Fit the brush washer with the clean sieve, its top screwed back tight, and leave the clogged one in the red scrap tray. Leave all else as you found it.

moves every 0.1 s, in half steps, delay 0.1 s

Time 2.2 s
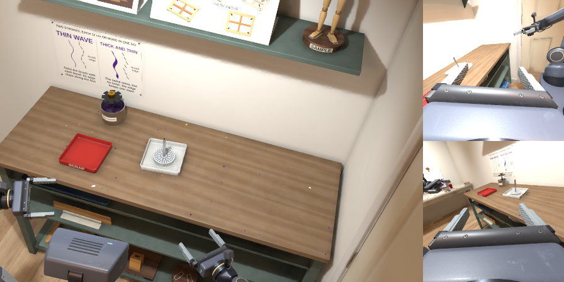C546 R515831467444507582582511556110e498798366 L395825496598507516514527405110e360796416

hold
R500496500 L500496498
R500490500e500490500 L500490498e500490500
R502480498e500478500 L502480500e500478500
R502470498e500468500 L502470500e500468500
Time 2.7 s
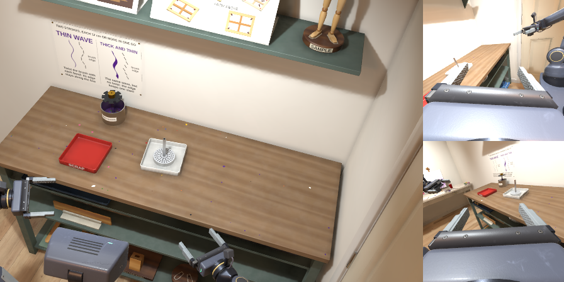C546 R515829467444507582582511556110e498796366 L395823496598507516514527405110e360794416

R500462498e500462500 L500462500e500462500
R500452500e500458498 L500452498e500458500
R500444500e497458496 L502444498e502454498
R500448500e498458498 L502446498e502456498
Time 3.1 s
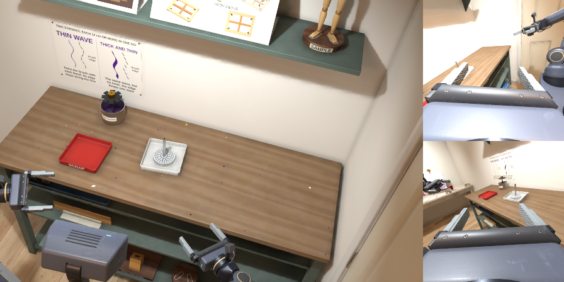C546 R515819467444507582582511556110e498788365 L395813496598507516514527405110e361785416

R502456498e498458500 L500454500e500458500
R502458498e500458500 L500458500e500458500
R500458500e500458500 L500458500e500458500
R500458500e500458500 L500458498e500458500
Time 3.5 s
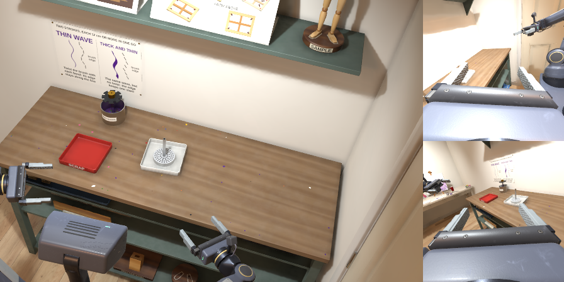C546 R515809467444507582582511556110e498779365 L395803496598507516514527405110e361776416

R502460498e500458500 L500458500e500458500
R502460498e500458500 L502460500e500458500
R500458500e500458500 L502458500e500458500
R500458500e500458500 L500458498e500458500
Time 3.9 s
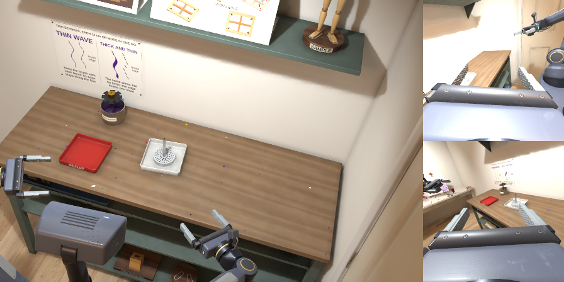C546 R515801467444507582582511556110e498770365 L395795496598507516514527405110e361767416

R500456498e500456500 L500454498e500456500
R502456498e500456500 L502456498e500456500
R502454500e500456500 L502454500e500456500
R500460500e502458502 L500460500e498458500
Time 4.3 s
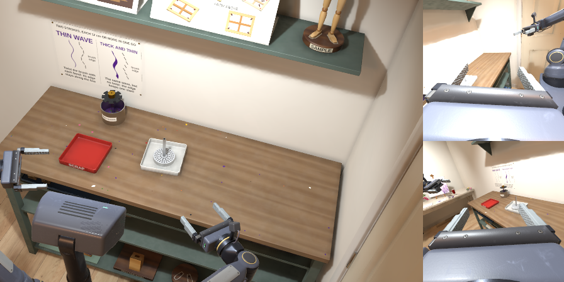C546 R515791467444507582582511556110e498761365 L395785496598507516514527405110e361758416

R500458498e500458500 L500456500e500458500
R500458498e500458500 L500458498e500458500
R502456498e500458500 L502458498e500458500
R500458500e500456500 L502458498e500458500
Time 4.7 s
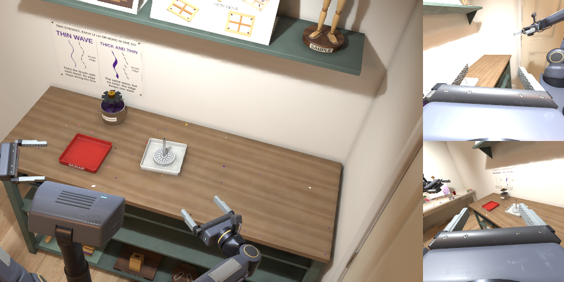C546 R515784467444507582582511556110e498754365 L394778496598507516514527405110e361751416

R500458500e500458502 L500458500e500458500
R500460500e500460500 L500458500e500460500
R502460498e502460500 L500460498e500460500
R502468498e505456503 L502466498e498458502
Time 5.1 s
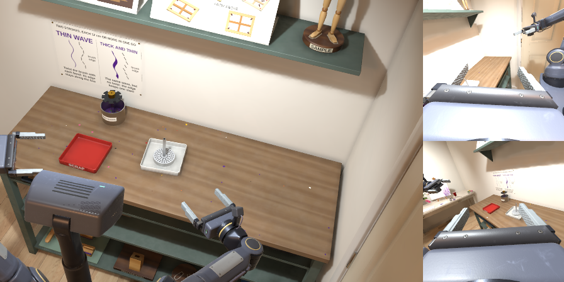C546 R515774467444507582582511556110e498743365 L395768496598507516514527405110e361740416

R502478498e505464505 L502478498e496468503
R500488500e503480504 L500488500e498482502
hold
hold
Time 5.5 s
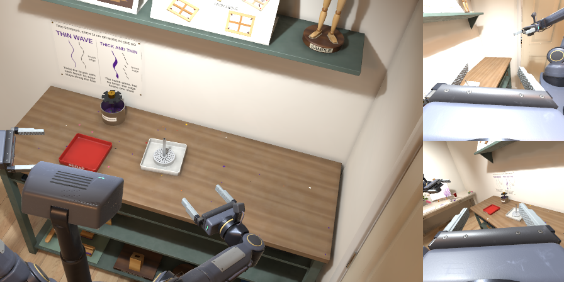C546 R515771467443507582582511556110e498738366 L394765496598507516514527405110e360736417

L502498498
hold
hold
B502502498
B507507494
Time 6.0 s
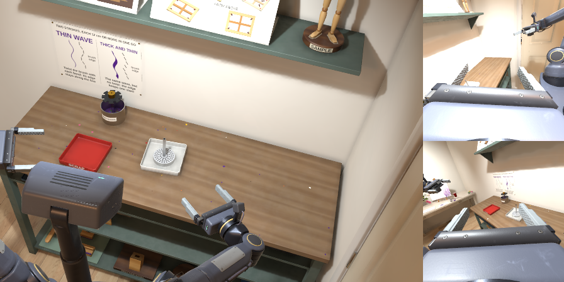C546 R515771467444507582582511555110e498738366 L395765496599507516514527405110e360736417

B515515488
B523522481
B530528475
B536534470
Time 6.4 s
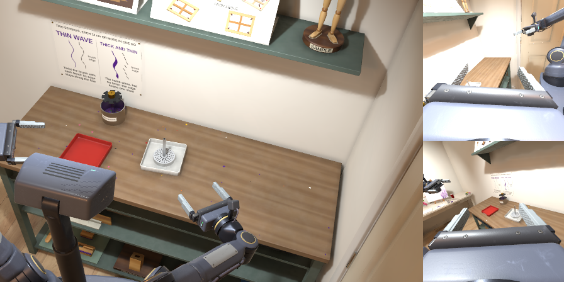C546 R510771472448507585585511551110e488738372 L392765508599507511509527404110e353736430

B541539466
B546543462
B549545460
B551547458
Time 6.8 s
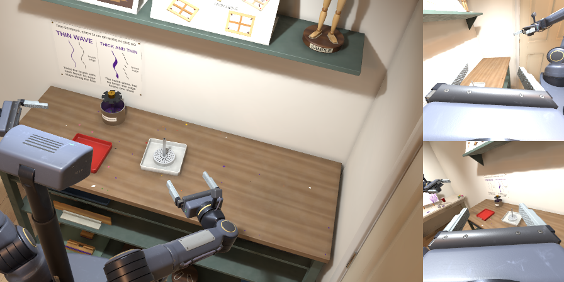C546 R502771484458507590590511542110e469738387 L388765532600507500498527404110e341736460

B550547458
B550547459
B550546459
B547543462
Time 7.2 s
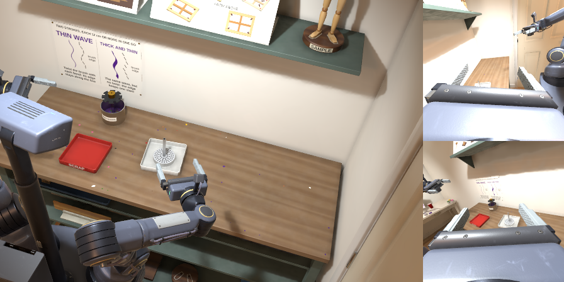C546 R494771499469507595595511530110e450738407 L386765561599507488486527405110e331736494

B541539466
B536534470
B531529474
B523522481
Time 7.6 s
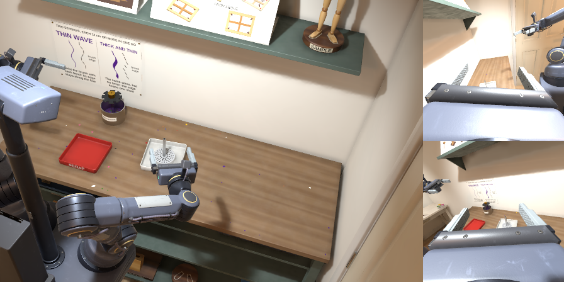C546 R489771510477507597597511522110e439738419 L387765580598507480478527406110e328736515

B516516486
B508507493
hold
hold
